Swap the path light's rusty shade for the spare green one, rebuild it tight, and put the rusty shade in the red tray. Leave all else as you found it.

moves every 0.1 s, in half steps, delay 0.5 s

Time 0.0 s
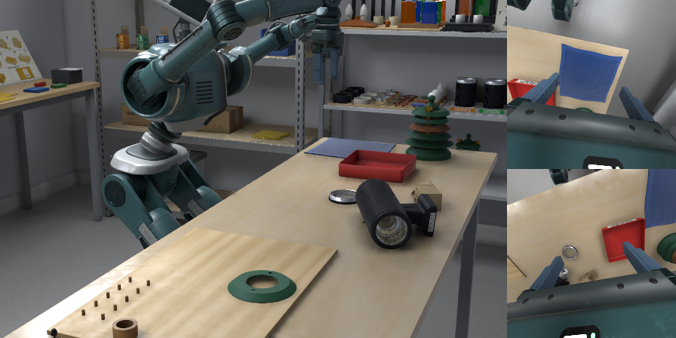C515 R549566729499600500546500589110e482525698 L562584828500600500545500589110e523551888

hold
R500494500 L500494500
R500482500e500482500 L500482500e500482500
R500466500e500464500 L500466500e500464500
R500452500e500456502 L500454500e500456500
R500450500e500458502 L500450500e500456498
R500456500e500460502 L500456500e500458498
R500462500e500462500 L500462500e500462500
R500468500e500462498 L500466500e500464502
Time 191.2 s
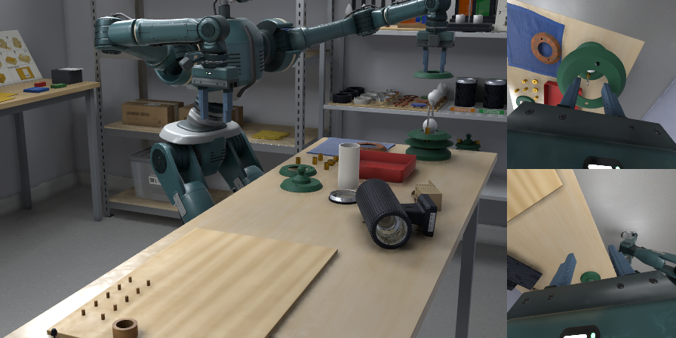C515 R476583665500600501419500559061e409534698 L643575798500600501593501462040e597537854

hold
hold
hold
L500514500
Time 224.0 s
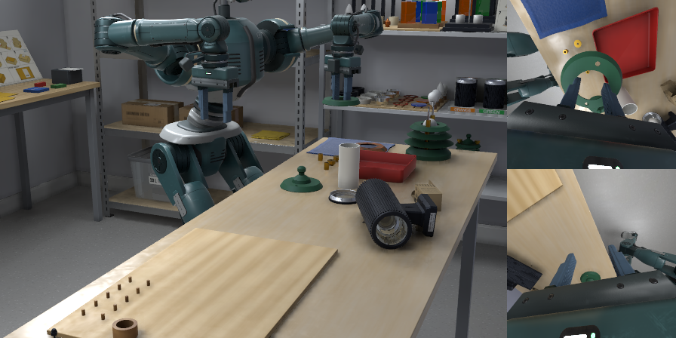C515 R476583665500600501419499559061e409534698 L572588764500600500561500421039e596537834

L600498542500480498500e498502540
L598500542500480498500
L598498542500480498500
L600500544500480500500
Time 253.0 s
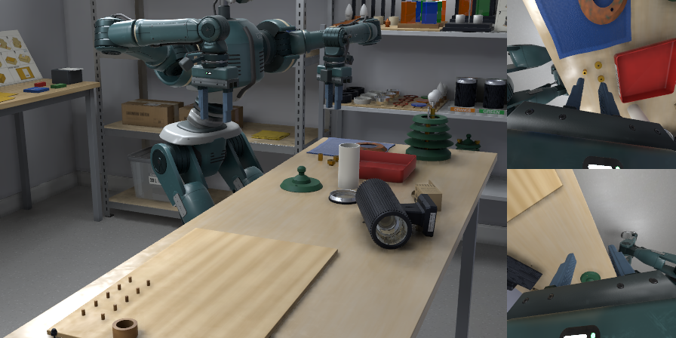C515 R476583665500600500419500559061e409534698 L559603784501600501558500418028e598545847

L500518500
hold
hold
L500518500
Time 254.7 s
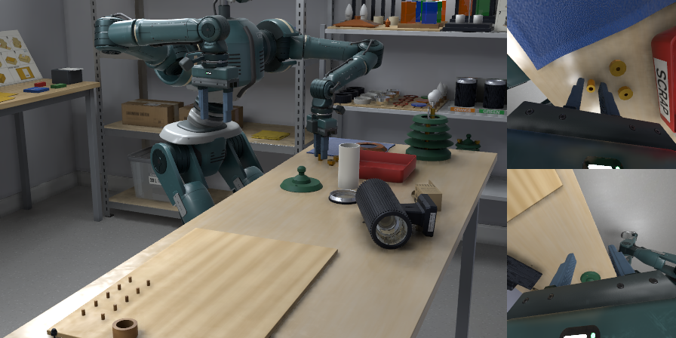C515 R476583665500600500419500559061e409534698 L554638783501600501546501411028e598562838

hold
hold
L500496500
L500480500
L500458500
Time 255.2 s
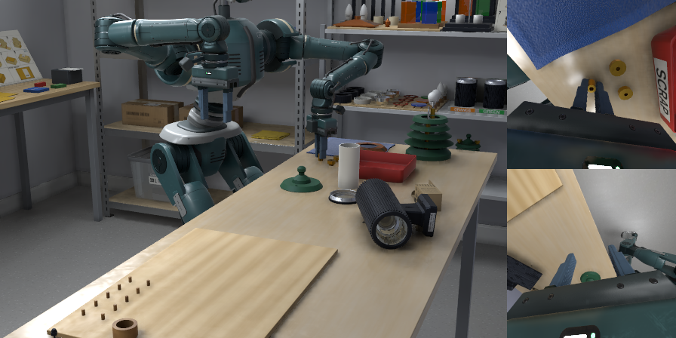C515 R476583665500600501419499559061e409534698 L554638783501600501546501411013e598562838

L500428500500494500500
L500404500500490500500
L504392500500486500500
L508392502500484500500e497442516
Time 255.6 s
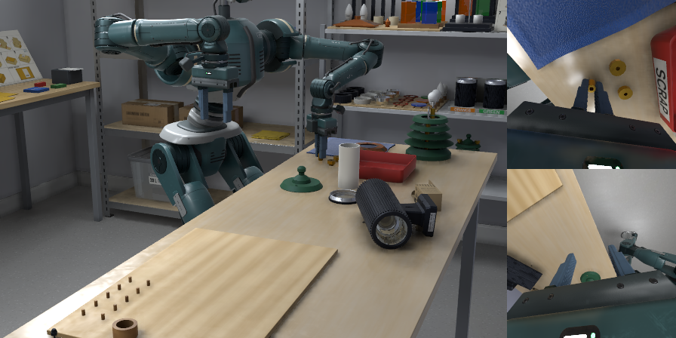C515 R476583665500600501419499559061e409534698 L554635783501600501546501411013e598561838

L520396501502480500500e497442522
L536402500502478500500
L558418501500478500500
L580432503500476500500
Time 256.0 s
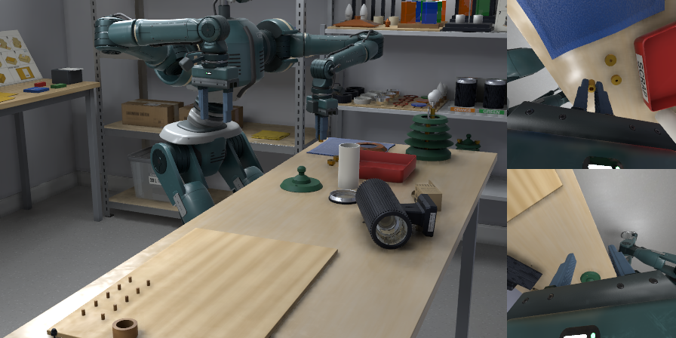C515 R476583665500600501419499559061e409534698 L554616783501600500552500414013e599552841

L596456504500478500500
L604478502500480498500
L610490502500482498500
L608498502500482498500e499506522
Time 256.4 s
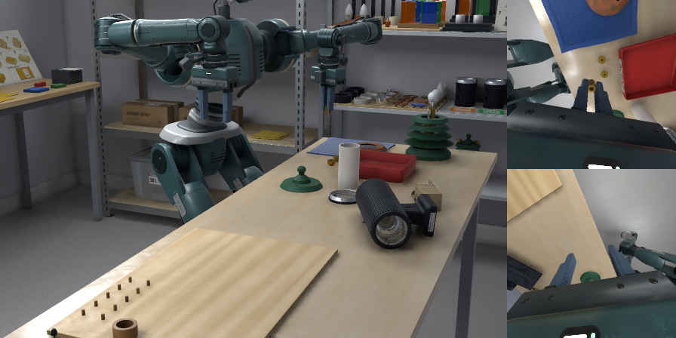C515 R476583665500600501419499559061e409534698 L565593783500600501567500425013e598542848

L610500502500482498500e499504514
L610500502500484498500e500502504
L610502502500484498500e500500496
L610502502500482498500
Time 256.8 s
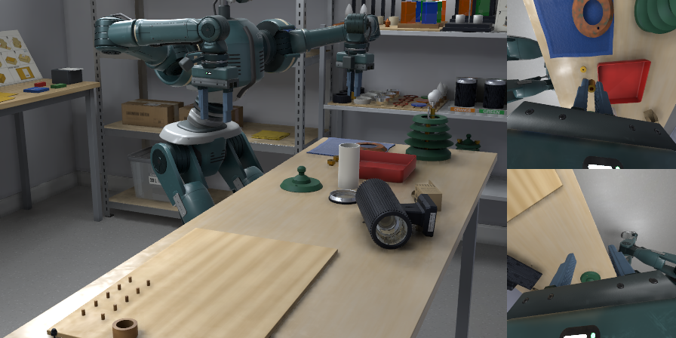C515 R476583665500600501419500559061e409534698 L585588784500600501576501435013e597542856

L610500500498482498500
L610502500498484498500
L598514502500484498500
L580524501500484498500
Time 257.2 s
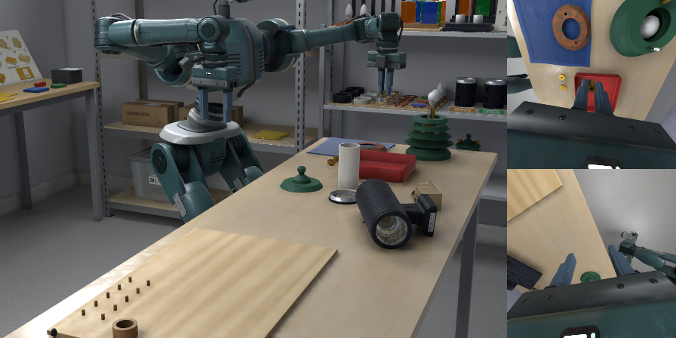C515 R476583665500600501419499559061e409534698 L609588785499600501584501446013e597543857

L546520499
hold
hold
hold
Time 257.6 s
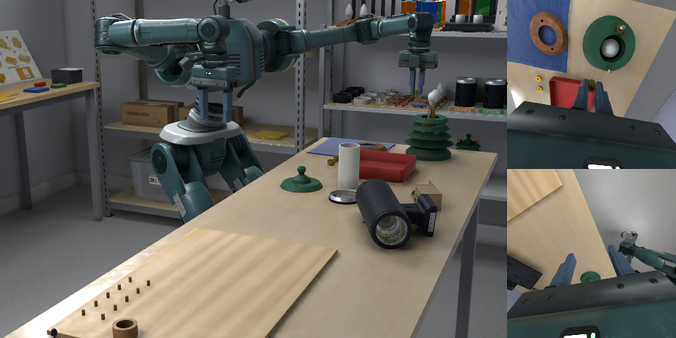C515 R476583665500600500419500559061e409534698 L632589787499600501591501458013e598544851

hold
hold
hold
hold
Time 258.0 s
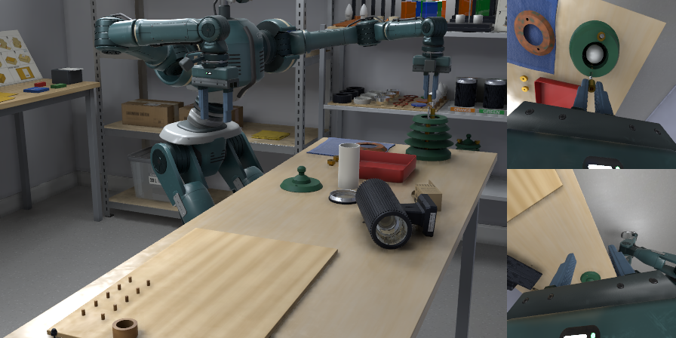C515 R476583665500600501419499559061e409534698 L638592787500600501592500461013e598545848

hold
L498510498
L498518498
L500518498
L500514500
L500512500
L500512500
hold
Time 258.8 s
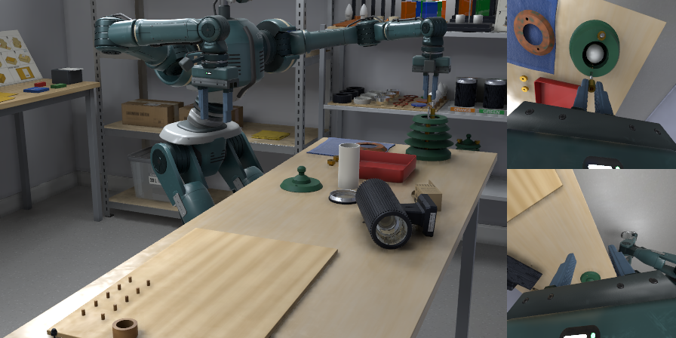C515 R476583665500600501419499559061e409534698 L638593786500600501592500461013e598546849

hold
L500500500
hold
L502502500
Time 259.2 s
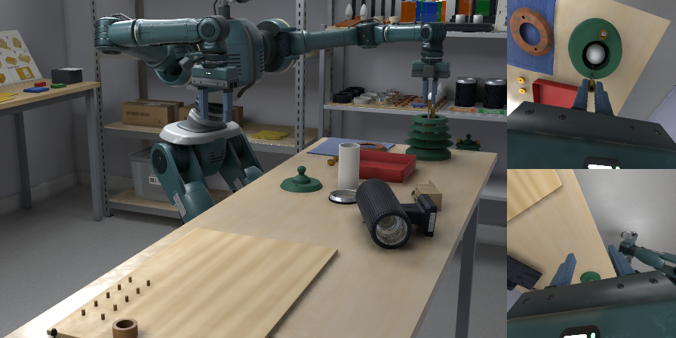C515 R476583665500600501419499559061e409534698 L638596786500600501592500461013e599547849

L504508498504500506500
L504514498505500510500
L504518498504500508500
L504518498500500500500e500498496
L502518500496500492500
L500518500495498488500
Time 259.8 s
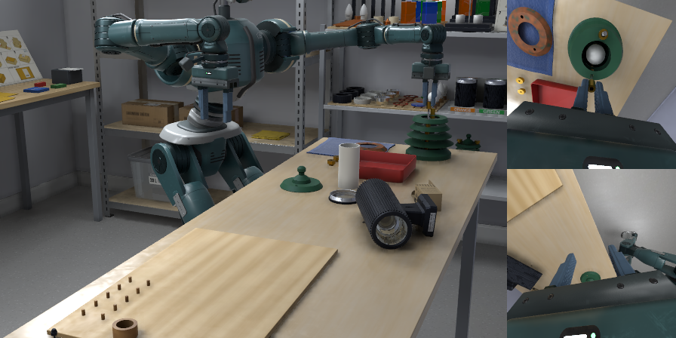C515 R476583665500600501419500559061e409534698 L638597786499600501592501461013e599547847

L500516500
L498512500498500498500
L498514500
L500514500
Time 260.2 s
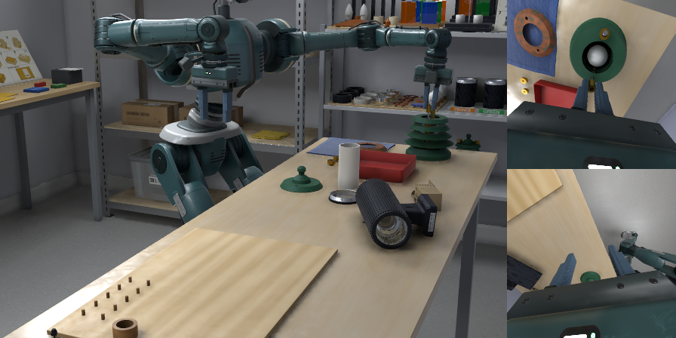C515 R476583665500600500419500559061e409534698 L638601786495600504592506461013e599548846

L500508500
L500502500
hold
hold
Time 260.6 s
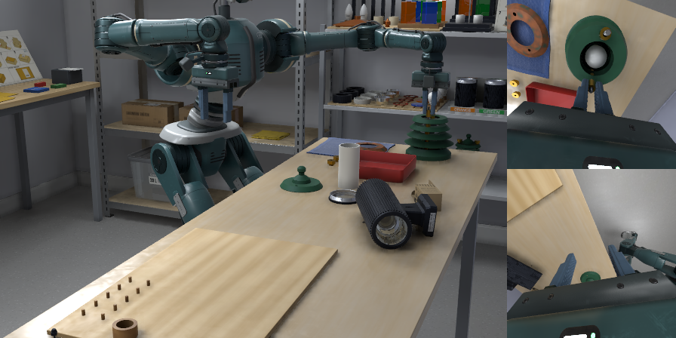C515 R476583665500600501419499559061e409534698 L638605786500600501592500462013e599549849

L500500500500500500540
L500498500500500500540
L500498500500500500540
L500492500500500500540
L500478500500500500540
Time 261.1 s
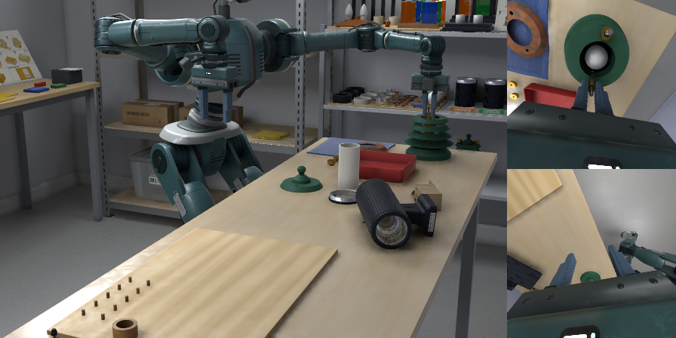C515 R476583665500600501419500559061e409534698 L638606786500600501592500462013e599549849

L498462498
L485450485
L470444470
L451462449
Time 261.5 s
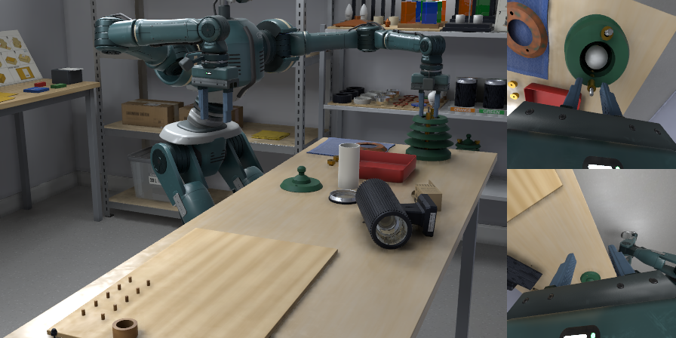C515 R476583665500600501419499559061e409534698 L638605786500600501592500462042e599549849

L436488432e498488458
L428502426e497490454
L430500428e495492450
L428500428e493498446
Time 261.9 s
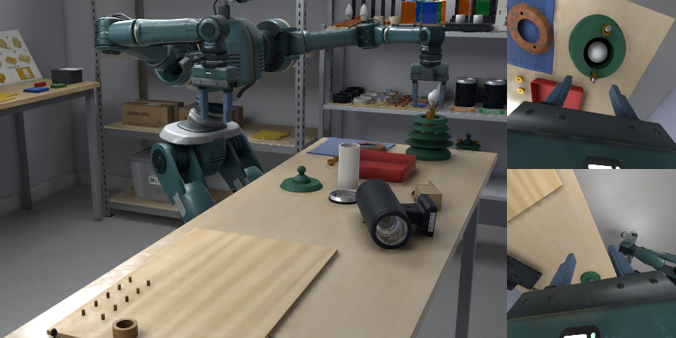C515 R476583665500600500419499559061e409534698 L635595783500600501592500462073e598545847

L428500426e489496441
L428502426e486494437
L430500428e482494433
L428500428e478494433
